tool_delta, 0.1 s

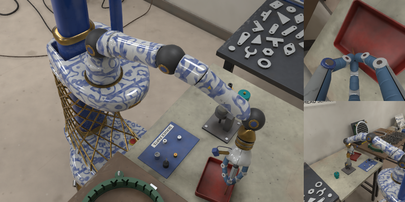R 297 1157 572, -19 89 -42, 35 46 82, 1, tips 0 -7 147, 8 4 147, -8 4 147. Base. Camera 1213, 2 78 62, 100 -2 0

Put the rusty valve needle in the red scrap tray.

R500500500500500500499t500502499i497498498m504498498 B500500500
